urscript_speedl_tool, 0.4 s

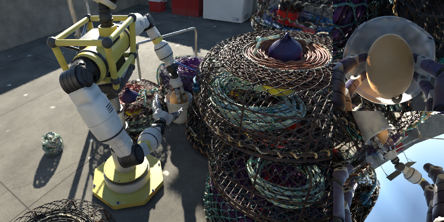R -70 1207 1821, 22 5 97, -86 -47 22, 202, tips 29 -117 235, 29 116 234, -29 116 235, -29 -116 235. L 30 1408 2281, 13 99 4, 34 -1 -94, 121, tips 30 77 235, 29 -69 235, -29 -72 235, -29 80 235. Camera 1676, -4 57 82, 100 7 0

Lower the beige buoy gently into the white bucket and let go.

speedl(in_tool([0.000, 0.000, 0.000, 0.00, 0.00, 0.00]), a=5) # right
rq_move(0) # right
set_thumb([0.000, 0.000, 0.000]) # right
set_index([0.000, 0.000, 0.000]) # right
set_middle([0.000, 0.000, 0.000]) # right
set_ring([0.000, 0.000, 0.000]) # right
speedl(in_tool([-0.030, 0.001, 0.209, 0.00, -0.01, 0.00]), a=5) # left
rq_move(120) # left
set_thumb([0.000, 0.000, 0.000]) # left
set_index([0.000, 0.000, 0.000]) # left
set_middle([0.000, 0.000, 0.000]) # left
set_ring([0.000, 0.000, 0.000]) # left
